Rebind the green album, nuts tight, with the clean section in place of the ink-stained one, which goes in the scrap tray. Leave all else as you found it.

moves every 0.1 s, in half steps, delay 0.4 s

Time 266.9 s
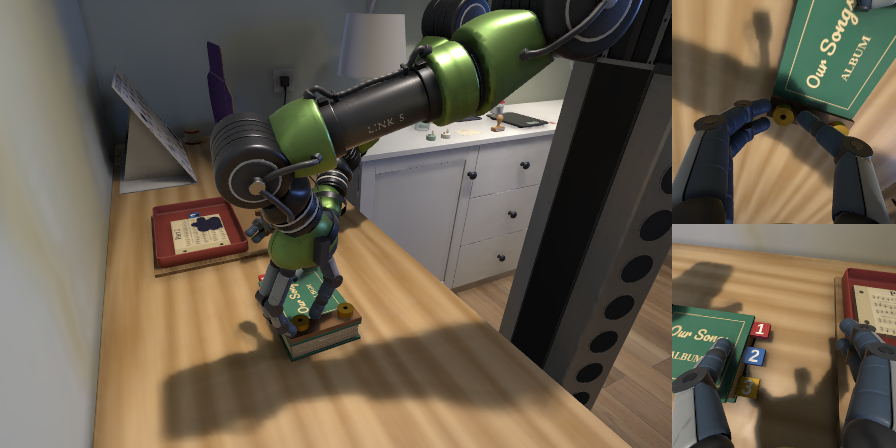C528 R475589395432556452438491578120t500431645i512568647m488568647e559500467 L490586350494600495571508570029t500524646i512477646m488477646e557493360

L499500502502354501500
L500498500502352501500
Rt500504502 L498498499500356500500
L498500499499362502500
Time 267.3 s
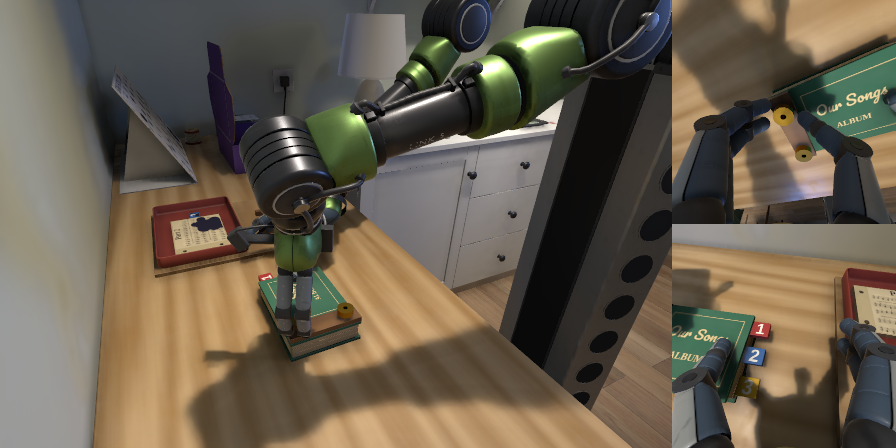C528 R475589395432556452438491578120t500431645i512568647m488568647e559500467 L490586350500600493496507600029t500524646i512477646m488477646e567498361

L498500499499372502500
L497502501500392504500
L496502500500416504500
Rt500504501 L497502501501446503500
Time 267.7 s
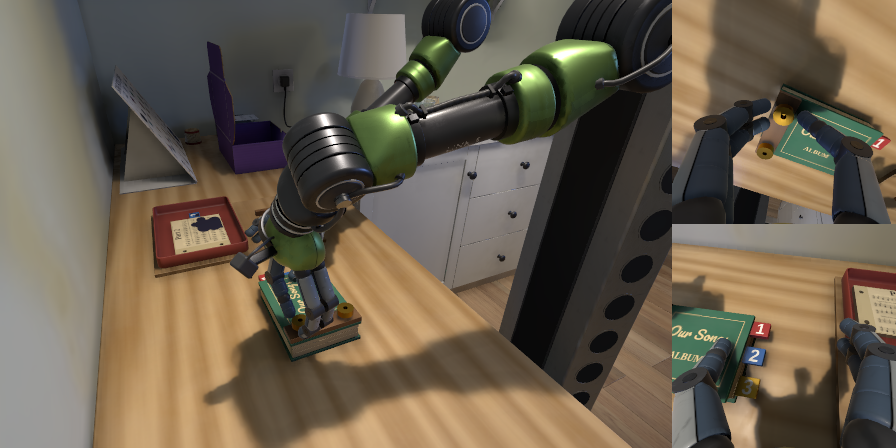C528 R475589395432556452438491578120t500431645i512568647m488568647e559500467 L490586350506600495424508565029t500524646i512477646m488477646e578501364

hold
hold
hold
hold
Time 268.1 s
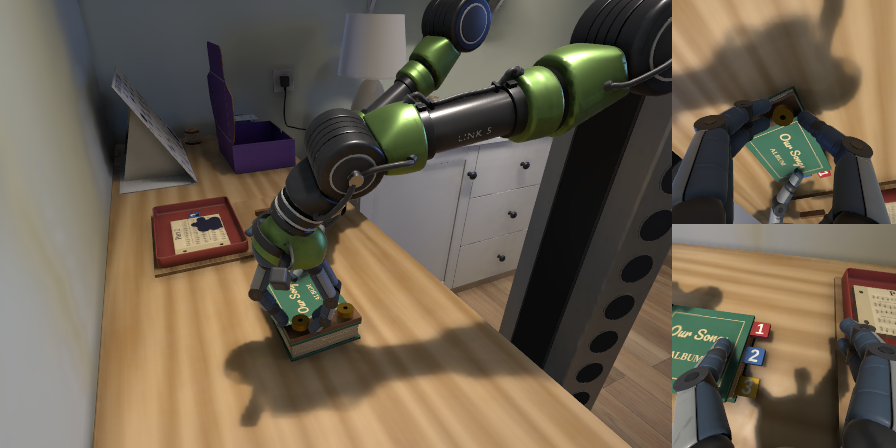C528 R475589395432556452438491578120t500431646i512568647m488568647e559500467 L490587350507600499400507506029t500524646i512477646m488477646e583502367

hold
L500502500498502499500t500492500i500507500m500507500
L500502500498504499500t500498500i500501500m500501500
L500502500t500492498i500506499m500505499
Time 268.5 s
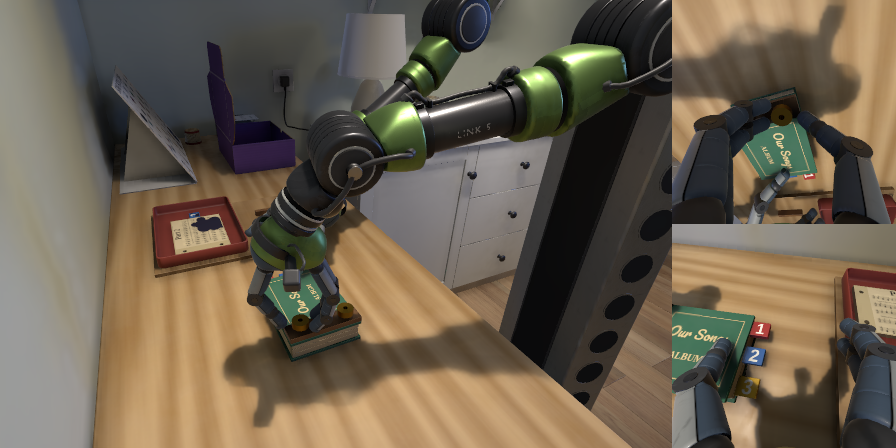C528 R475589395432556452438491578120t500431646i512568647m488568647e559500467 L490587350507600501400507494029t500524646i512477646m488477646e583502367

Rt500504501 L502502501500508500500t500495500i500505500m500504500
L502502501500520500500i500504500
L502500501500536500500t500500501i500504501m500500501
L504500502500566500500t500496498i500503499m500503499
L503500504500592500500t500488495i500508497m500508497
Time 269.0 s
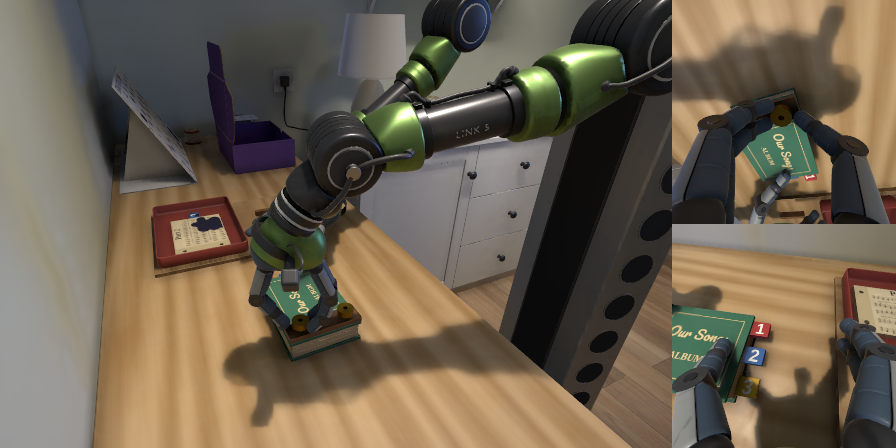C528 R475589395432556452438491578120t500431646i512568647m488568647e559500467 L490587350507600500400507496020t500518645i512481646m488481646e583502367

L503502504500614500500t500484492i500511495m500511495
L503500504500630500500t500486494i500508497m500508497
L503500504502638501500t500485494i500509497m500509497
L504498502503644499500t500484493i500510496m500510496
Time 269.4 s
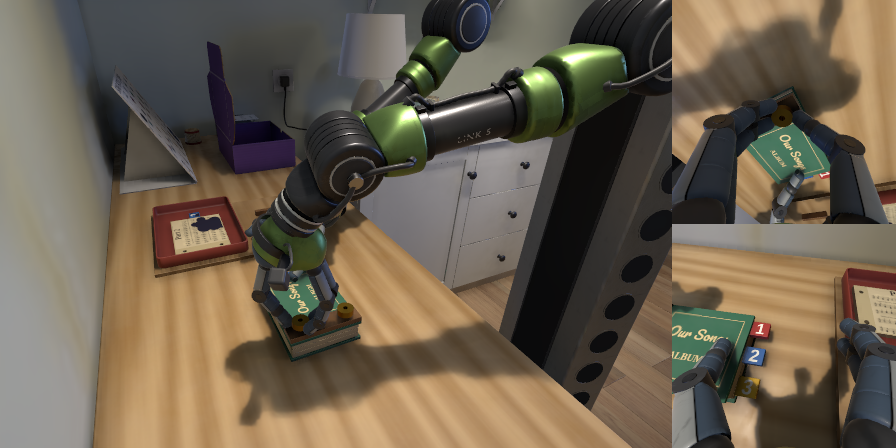C528 R475589395432556452438491578120t500431645i512568647m488568647e559500467 L490587350507600498402507519016t500517645i512484647m488483646e583502367

L505498503503644499500t500483492i500511495m500511496
L504498500503644499500
L504498500501644498500
L505498498501646498500
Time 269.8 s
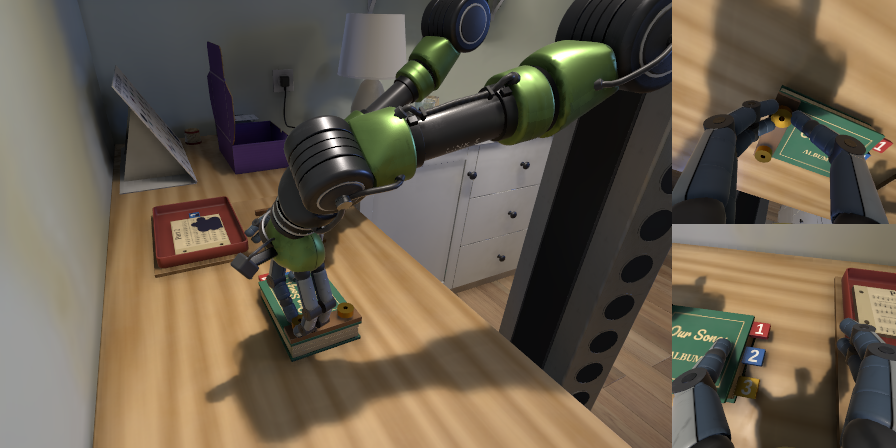C528 R475589395432556452438491578120t500430645i512568647m488568647e559500467 L490587351504600493439508579013t500515644i512485646m488484646e577501364

Rt500505502 L505498498501646498500
L504498495501644498500
L504498495499644497500
L503498495499644497500
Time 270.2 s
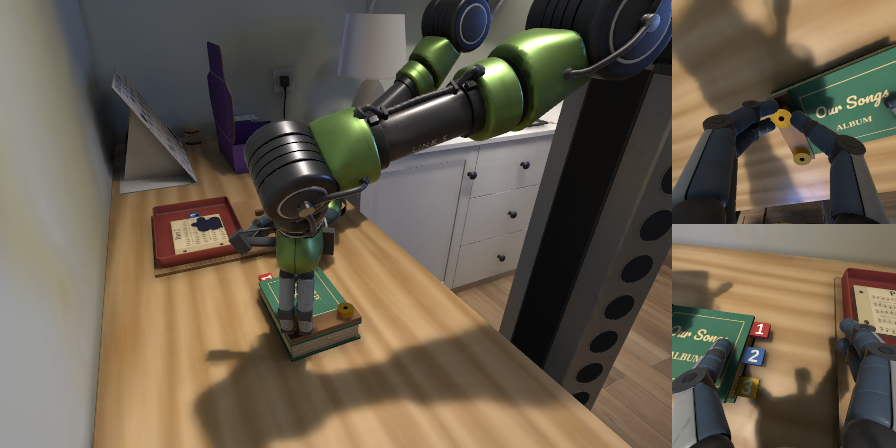C528 R475589395432556453438491578120t500431645i512568647m488568647e559500467 L490587351498600492515508599013t500515644i512486646m488484646e567497361

L503498495499646497500
L501498494499644497500
L500498496498644499500
L500498496498644499500
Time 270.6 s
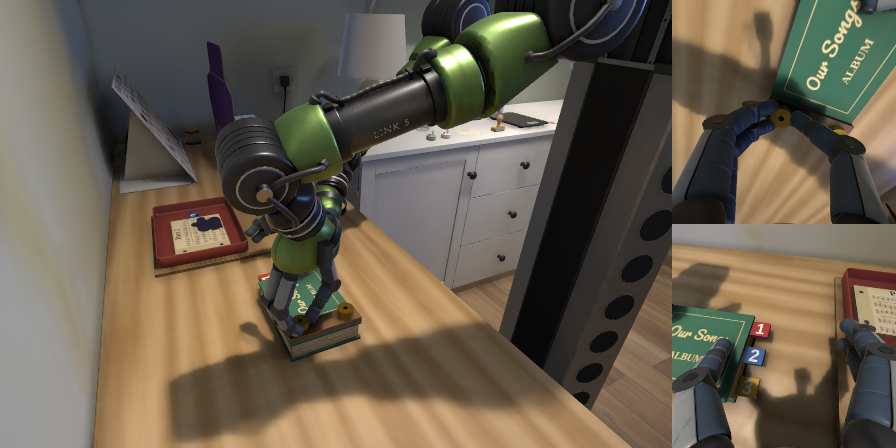C528 R475589395432556452438491578120t500431646i512568647m488568647e559500467 L491588351493600497582508557013t500515644i512485646m488484646e557493360

L497498496498644499500
L497498496498644499500
L497498496498644499500
L496498498498646499500
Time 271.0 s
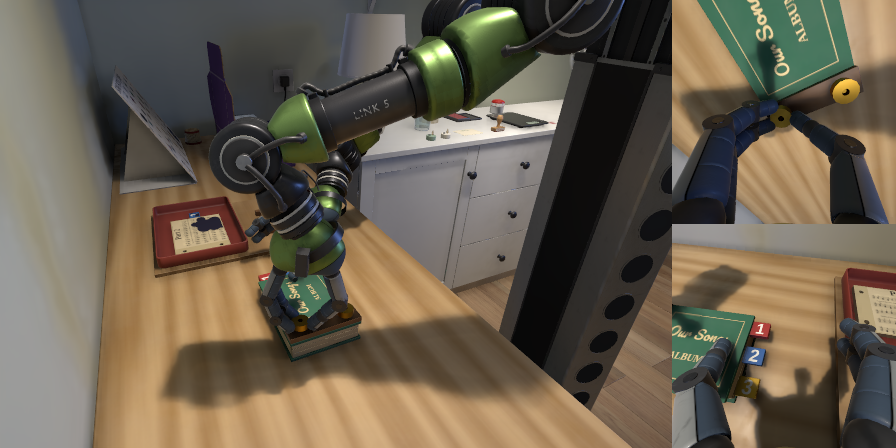C528 R475589395432556452438491578120t500431646i512568647m488568647e559500467 L491588350493600503598508480013t500515644i512485646m488484646e554492363

L496498498497646501500t500485494
L497498501497644501500
L497498501499644502500
L497498501499644502500
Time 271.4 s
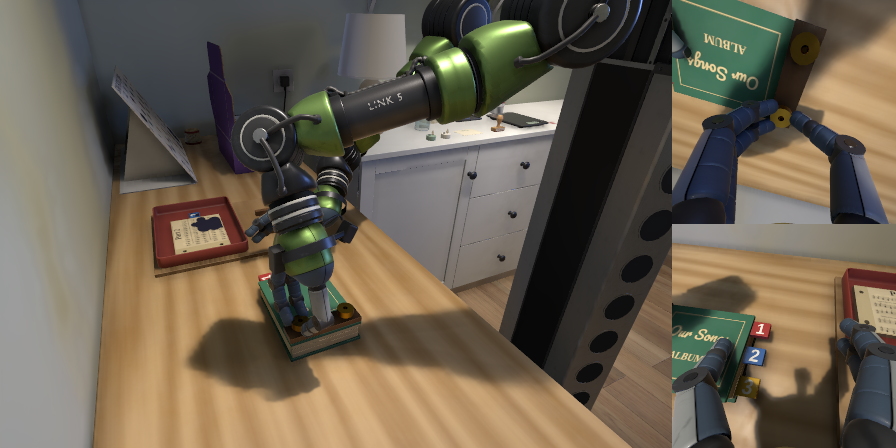C528 R475589395432556452438491578119t500431646i512568647m488568647e559500467 L491588349497600507552508415012t500514644i512485646m488484646e561496367

Rt500504501 L499498502499640502500
L498498504499634502500
L498498504499622502500
L499498502499600502500
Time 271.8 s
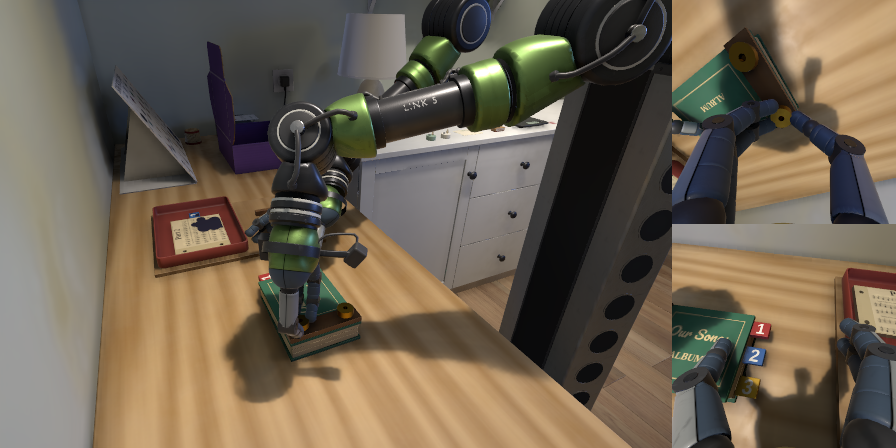C528 R475589395432556452438491578119t500431646i512568647m488568647e559500467 L490588349503600507474508404013t500515644i512485645m488484646e572500368

L499498502501574503500
L499498502501542503500
hold
L502498501
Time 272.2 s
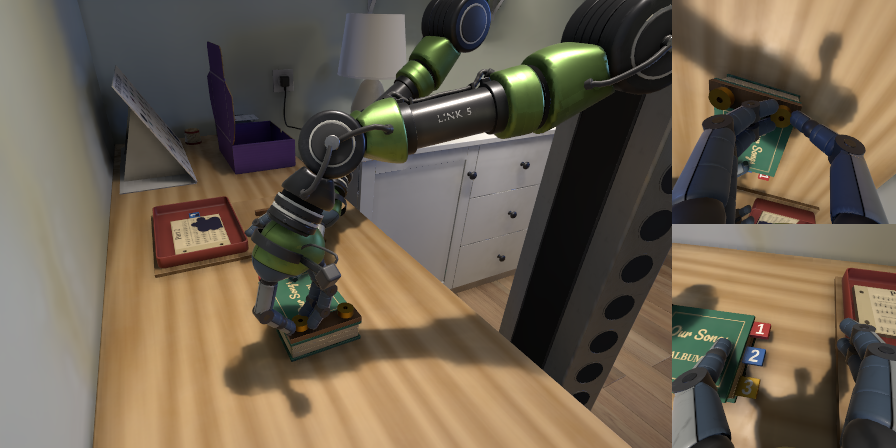C528 R475589395432556452438491578120t500431645i512568647m488568647e559500467 L490588350507600503416508447013t500515644i512485645m488484646e581502368

hold
hold
hold
hold
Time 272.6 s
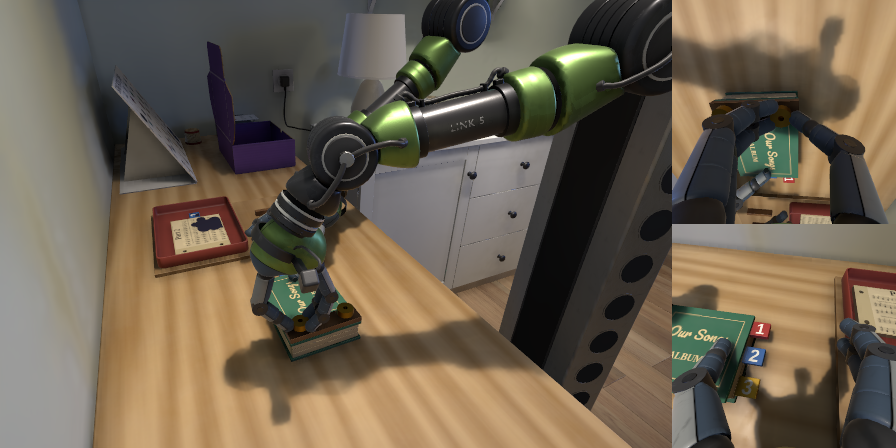C528 R475589395432556452438491578120t500431645i512568647m488568647e559500467 L490588350507600501405507470012t500514644i512485646m488484646e583502368

Rt500504502
L502496501
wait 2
L502494501500496500500t500487494i500510496m500510496
L502492501500484500500t500494498i500504499m500504499
L503492499500454500500t500501500i500499500m500499500
Rt500504501 L503492499500420500500t500502500i500498500m500498500
L503494499501392498500t500503500i500497500m500497500
L503496499500372500500t500503500i500496500m500496500
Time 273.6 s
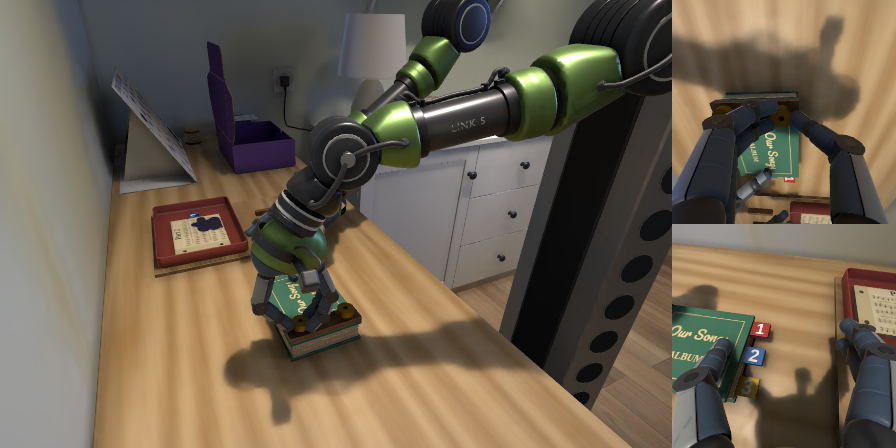C528 R475589395432556452438491578120t500431646i512568647m488568647e559500467 L490587350507600502405507469013t500515644i512485645m488484646e583502368

L502498496498360499500i500496500
L502498496497354501500t500501499
L501498498497352501500
L503498499498352499500t500502500i500498500m500499500
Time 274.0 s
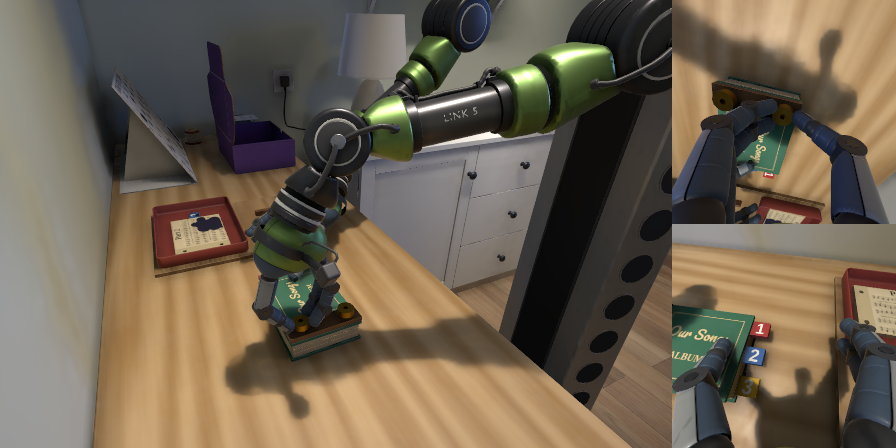C528 R475589395432556452438491578120t500431646i512568647m488568647e559500467 L490586350506600505422508438018t500518645i512484646m488483646e582502368

L503498499498354499500t500503501i500498501m500498501
L504498500501354498500
L504500502501354498500t500502501i500498501
L504500502501352498500m500499500
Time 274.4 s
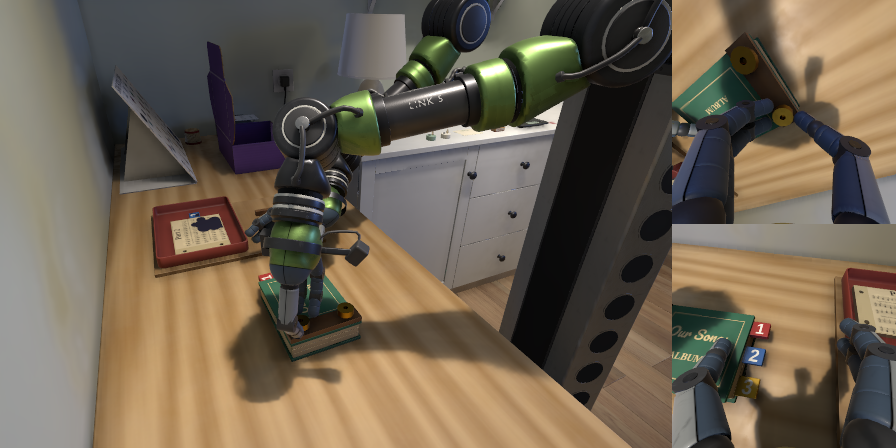C528 R475589395432556452438491578120t500431645i512568647m488568647e559500467 L491586350501600508490508401023t500520644i512480646m488479646e573500368

L504498502499352497500
L504498502499352497500t500501500
L503498504501354498500
L501498503501354498500
